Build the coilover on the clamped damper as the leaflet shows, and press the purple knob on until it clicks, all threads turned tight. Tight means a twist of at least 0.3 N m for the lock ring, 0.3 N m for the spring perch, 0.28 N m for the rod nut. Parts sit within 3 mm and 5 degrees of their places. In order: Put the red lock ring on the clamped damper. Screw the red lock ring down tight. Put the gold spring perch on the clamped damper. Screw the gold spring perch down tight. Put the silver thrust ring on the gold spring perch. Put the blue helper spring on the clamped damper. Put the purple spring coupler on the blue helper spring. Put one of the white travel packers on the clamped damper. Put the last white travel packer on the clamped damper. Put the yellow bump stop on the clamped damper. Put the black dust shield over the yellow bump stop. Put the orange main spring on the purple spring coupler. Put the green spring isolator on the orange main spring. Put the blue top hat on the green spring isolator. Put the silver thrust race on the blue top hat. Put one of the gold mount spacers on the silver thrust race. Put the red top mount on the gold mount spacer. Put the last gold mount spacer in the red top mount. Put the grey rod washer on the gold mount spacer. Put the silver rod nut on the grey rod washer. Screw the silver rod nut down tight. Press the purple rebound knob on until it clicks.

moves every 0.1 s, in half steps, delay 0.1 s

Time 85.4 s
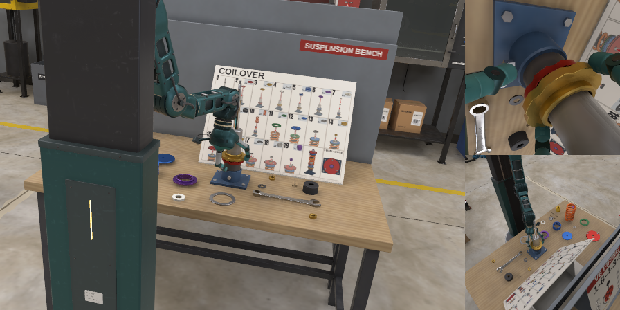C523 R514658606524587544542450576087t500463651i551529653m449529653e466591543

R482500522500592500500
R486500525500592502500
R490500525502590500500
R493500528502590500500
R497500528500592500500
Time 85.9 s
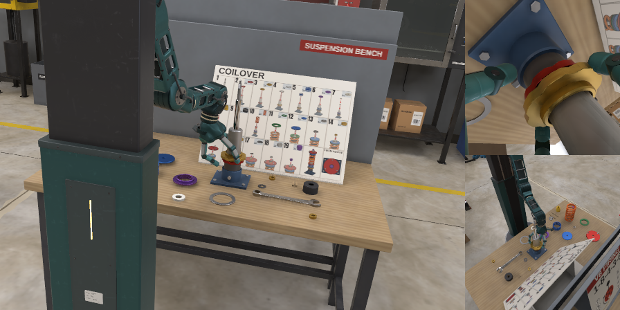C523 R511659611550586507586449511087t500463651i551529653m449529653e465588551

R503500528500592502500
R505500529502590502500
R508500525502580500500t500495501i489494500m514492499
R508500519502564500500t500484502i497498500m504497500
R505498512502538500500t500476502i503502500m497502500
